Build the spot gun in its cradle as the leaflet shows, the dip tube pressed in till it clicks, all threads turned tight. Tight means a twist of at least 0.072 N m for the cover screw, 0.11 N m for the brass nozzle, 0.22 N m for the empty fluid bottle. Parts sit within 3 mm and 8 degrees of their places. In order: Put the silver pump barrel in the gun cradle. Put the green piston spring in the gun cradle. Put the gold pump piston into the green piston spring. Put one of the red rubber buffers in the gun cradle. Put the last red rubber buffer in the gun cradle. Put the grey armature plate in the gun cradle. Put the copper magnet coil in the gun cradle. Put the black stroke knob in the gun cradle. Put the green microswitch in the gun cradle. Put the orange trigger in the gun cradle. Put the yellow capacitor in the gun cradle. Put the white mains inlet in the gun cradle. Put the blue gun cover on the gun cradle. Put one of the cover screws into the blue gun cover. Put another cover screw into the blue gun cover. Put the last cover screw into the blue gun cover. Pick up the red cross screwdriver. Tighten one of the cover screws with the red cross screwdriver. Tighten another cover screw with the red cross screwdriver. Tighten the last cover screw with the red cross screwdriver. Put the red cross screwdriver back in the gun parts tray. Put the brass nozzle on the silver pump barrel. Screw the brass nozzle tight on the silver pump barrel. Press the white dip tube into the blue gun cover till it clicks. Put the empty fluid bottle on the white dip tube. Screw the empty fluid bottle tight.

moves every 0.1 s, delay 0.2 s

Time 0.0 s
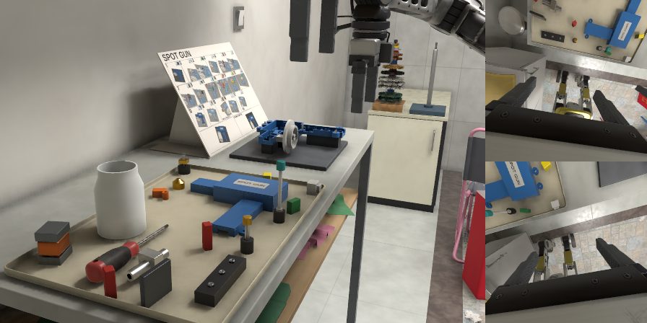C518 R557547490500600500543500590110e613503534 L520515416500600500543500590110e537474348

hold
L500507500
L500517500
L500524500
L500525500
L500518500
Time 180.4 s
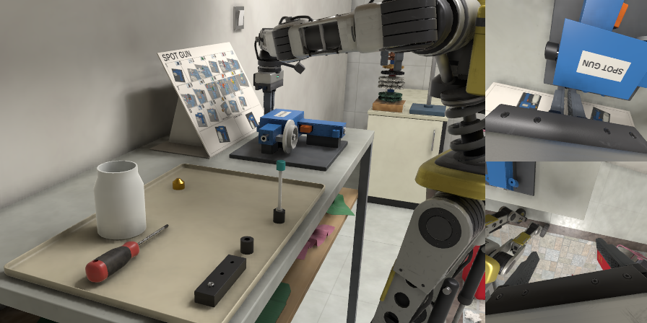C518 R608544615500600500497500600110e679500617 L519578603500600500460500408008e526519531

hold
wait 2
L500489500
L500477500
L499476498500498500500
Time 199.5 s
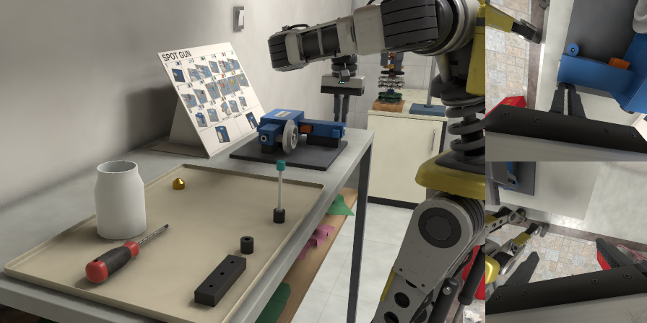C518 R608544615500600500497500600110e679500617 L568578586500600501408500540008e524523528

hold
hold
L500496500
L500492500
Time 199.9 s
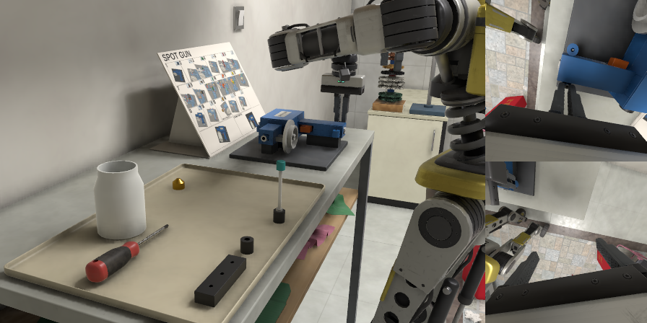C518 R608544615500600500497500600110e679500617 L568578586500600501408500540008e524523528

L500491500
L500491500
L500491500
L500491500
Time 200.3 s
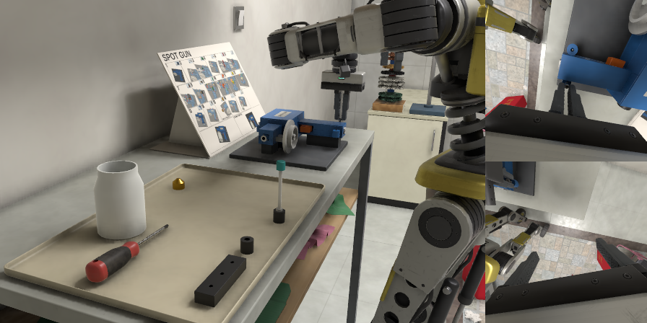C518 R608544615500600500497500600110e679500617 L568575586500600501408500540008e524522528

hold
hold
L500500500
hold
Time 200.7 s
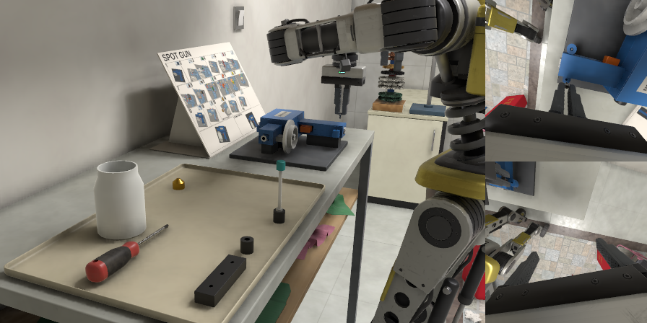C518 R608544615500600500497500600110e679500617 L568572586500600501408500540008e523520528

hold
L500502500
L500504500
L500506500
L500508500
L500509500
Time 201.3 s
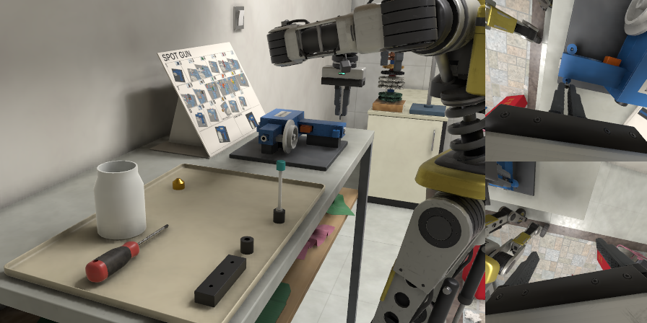C518 R608544615500600500497500600110e679500617 L568573586500600501408500540008e523521528

L500507500
L500505501
L500504501e500498501
L500503500
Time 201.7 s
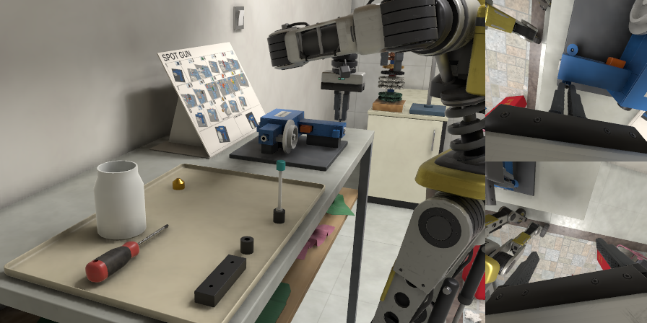C518 R608544615500600500497500600110e679500617 L568576586500600500408500540008e524522528

hold
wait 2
L500501500
L500503500
L500504500
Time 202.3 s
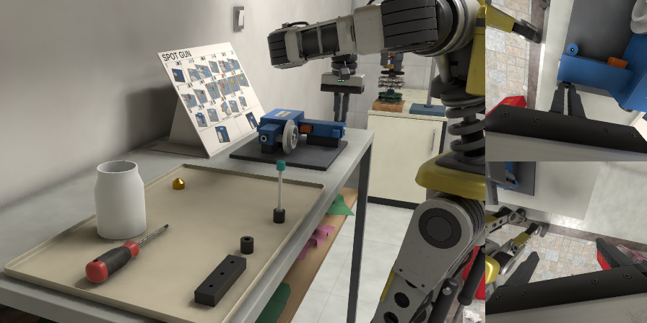C518 R608544616500600500497500600110e679500617 L568577586500600501408500540008e524522528

L500503500
L500502500
hold
hold
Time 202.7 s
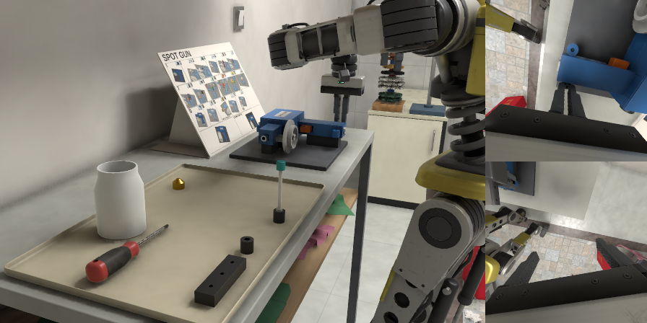C518 R608544615500600500497500600110e679500617 L568578586500600501408500540008e524523528

L500501500
L500500500
L500499500
L500498500
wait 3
L500499500
L500502500500500500510
L500502500500500500507
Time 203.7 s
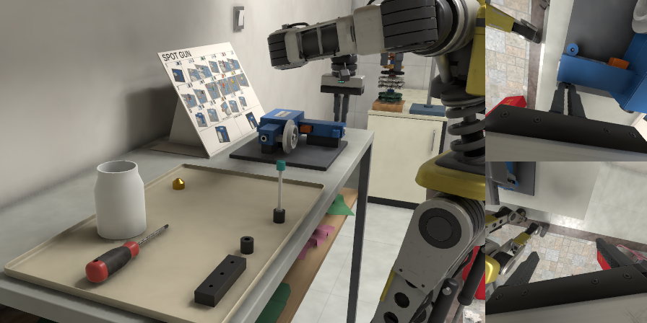C518 R608544615500600500497500600110e679500617 L568578586500600501408500540008e524522528

hold
hold
hold
hold
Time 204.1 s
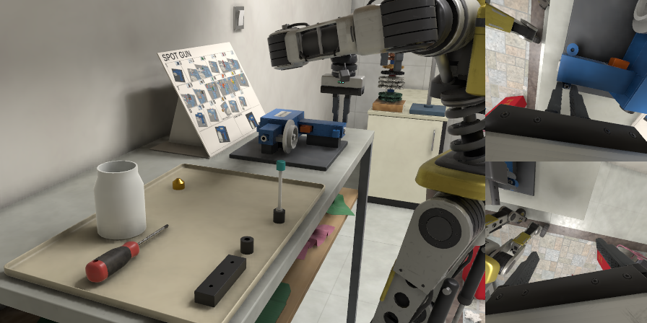C518 R608544615500600500497500600110e679500617 L568578586500600501408500540015e524523528

L500491500
L499483499500499500500
L495483493500492500500
L490488485500484500527
L484491478500476499500
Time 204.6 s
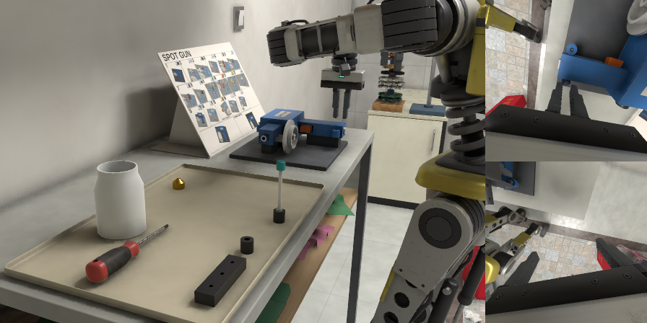C518 R608544616500600500497500600110e679500617 L567574585500600501408500538015e523521528

L481492473500470499500
L480493471501467499500
L479494471500467499500
L479495471500467499500
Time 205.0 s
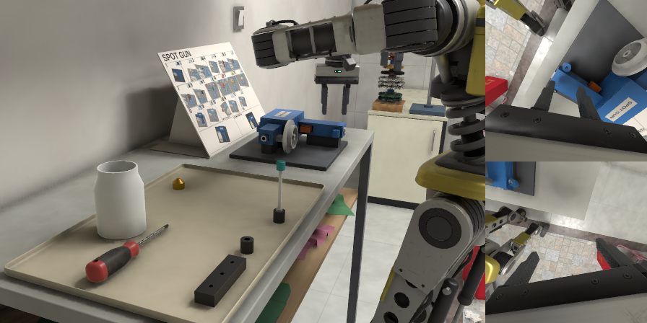C518 R608544615500600500497500600110e679500617 L560569575501600502400501500042e515521521

L480495471500467499500
L480495471500467499500
L479496471500467498500
L479496471500467498500
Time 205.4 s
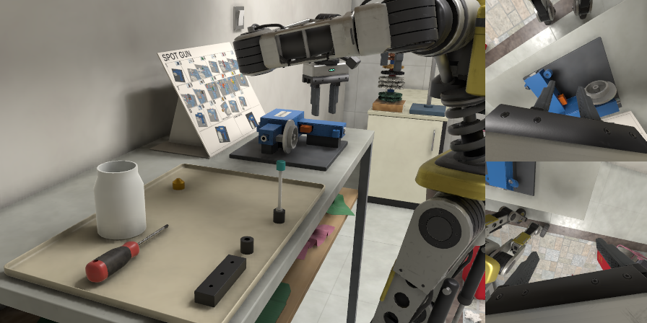C518 R608544616500600500497500600110e679500617 L551567563501600503413503451042e505523507

L479496471500467498500
L480496471500468498500e489497463
L480497471499468498500
L480497471499467498500
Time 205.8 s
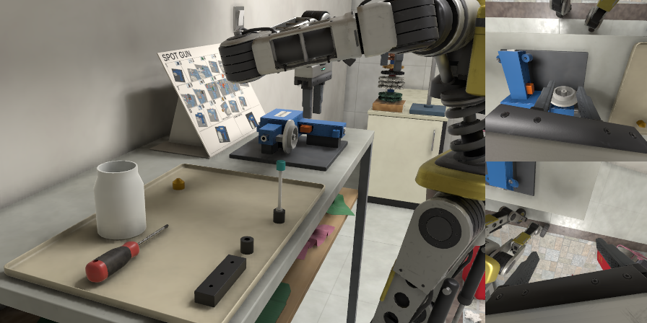C518 R608544616500600500497500600110e679500617 L541565550503600505448506415042e499524492

L480497471500467498500
L479497471500467498500
L479497471500467497500
L480497471500468497500
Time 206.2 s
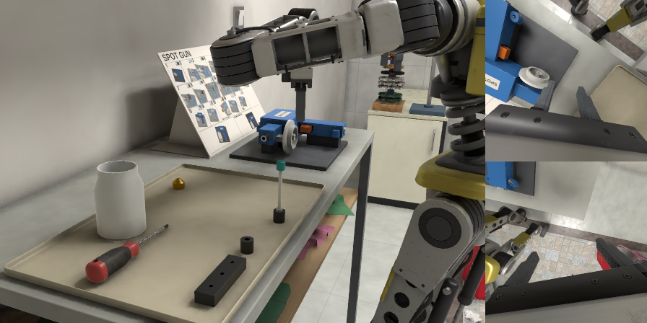C518 R608544616500600500497500600110e679500617 L532564537503600507495507400042e495523474

L480498470499468497500
L479498471499468497500
L480498471499468497500
L480498471499467497500
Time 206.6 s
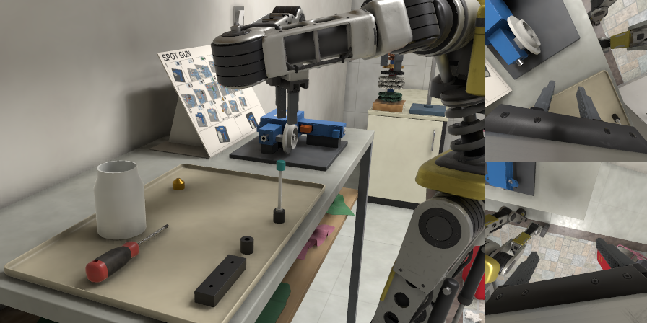C518 R608544615500600500497500600110e679500617 L523563524504600508544505411042e497520455

L479498471500467497500
L479499471500468497500
L480499471499468497500
L480499471499468496500
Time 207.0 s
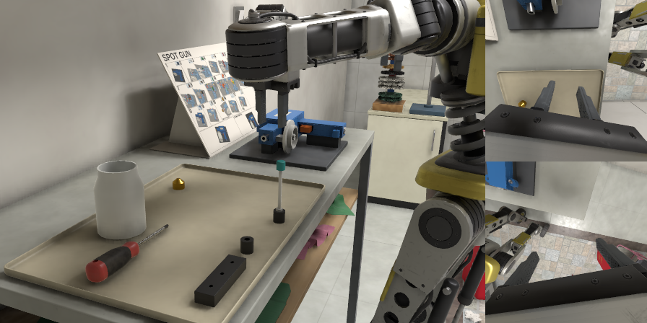C518 R608544615500600500497500600110e679500617 L513562511504599510582502443042e502515436

L479499471499468496500
L479499471499468496500
L480499471499468496500
L480500471499468496500
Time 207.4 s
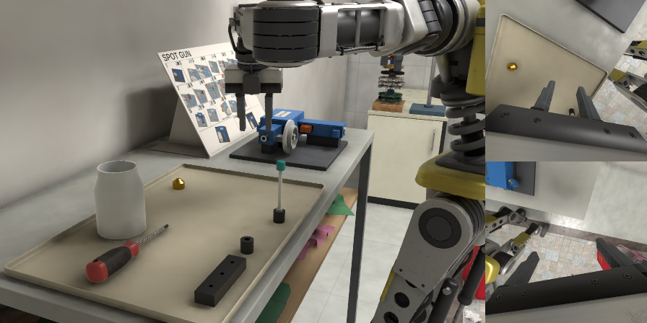C518 R608544615500600500497500600110e679500617 L504561498505599511599496490042e511508422

L479500471499467496500
L479500471499467496500
L480501470499468496500e516494488
L480502470499468496500e514494491
